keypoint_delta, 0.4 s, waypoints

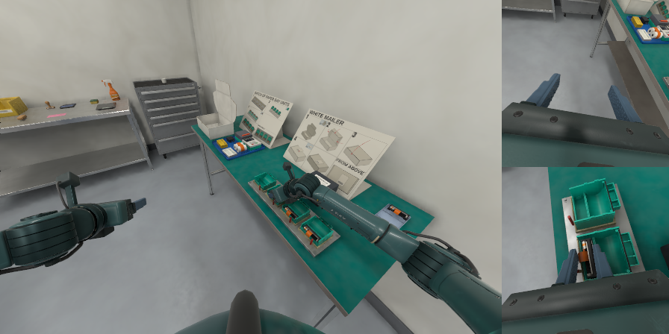R 97 499 493, -35 74 57, 85 0 52, 26. L -347 353 307, -18 58 80, 98 1 22, 83. Base. Camera 546, 0 59 81, 100 0 0

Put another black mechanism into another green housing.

R500499501487500491513501506 L500500500502500500502501501 B500500500
